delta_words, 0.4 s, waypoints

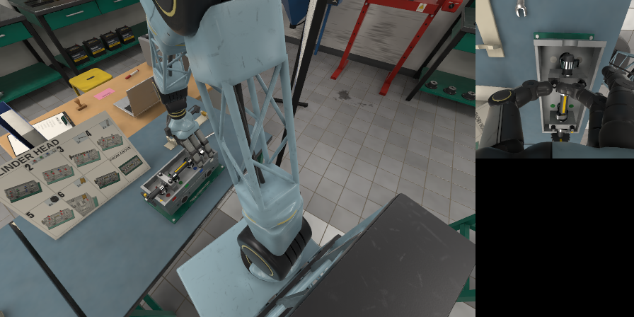R -204 629 536, 0 100 -1, 80 0 -60, 6, tips 0 -16 157, 30 95 176, 0 13 161, -30 95 176. Base. Camera 780, 0 79 61, 100 0 0

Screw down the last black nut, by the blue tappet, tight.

R away 1 ccw 40 open 7t500496500i500500500m500504500r500500500
